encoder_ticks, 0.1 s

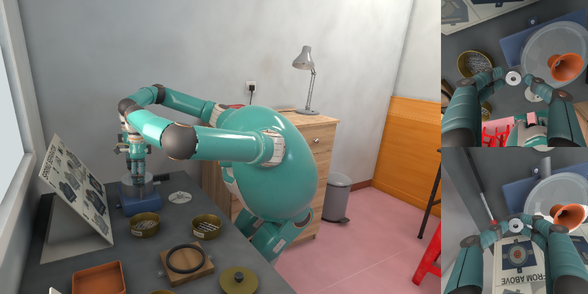R joints 130 58 -86 99 107 -86 -19, 510 -97 910, 0 0 -100, 5 100 0, 17, tips 0 -17 144, 12 17 146, -12 16 146. L joints 127 52 -79 101 -76 90 -25, 486 54 911, 0 0 -100, -21 -98 0, 32, tips 0 25 146, 12 -24 146, -12 -24 147. Torso joints 354. Base. Camera 500 985 1348, -30 -90 -33, -95 31 2
3530,2711,1072,3178,3266,1065,1830,17,0,-17,144,12,17,146,-12,16,146,3494,2642,1154,3197,1186,3075,1760,32,0,25,146,12,-24,146,-12,-24,147,354,0,0,2048

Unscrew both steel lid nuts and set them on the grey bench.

3514,2707,1100,3173,3255,1047,1508,2,0,2,136,12,3,141,-12,0,139,3480,2642,1177,3201,1176,3090,1444,32,0,25,145,12,-23,146,-12,-23,146,353,0,0,2048
